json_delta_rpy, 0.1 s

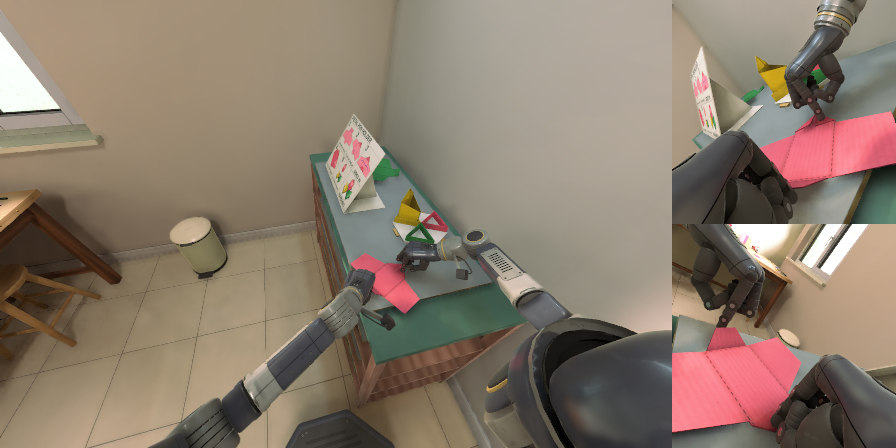R 495 -345 26, 10 30 -95, 54 79 30, 0, tips 21 44 80, 18 46 124, 6 43 74, -10 40 66, -22 38 60. L 442 -203 33, 21 -26 -94, -77 54 -33, 0, tips 21 -44 80, 18 -45 123, 6 -43 75, -10 -40 66, -22 -39 59. Base. Camera 111 -21 674, 70 -17 -70, -23 -97 0

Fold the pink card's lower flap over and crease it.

{"left": {"position": {"x": 2.8, "y": -4.7, "z": 2.9}}}
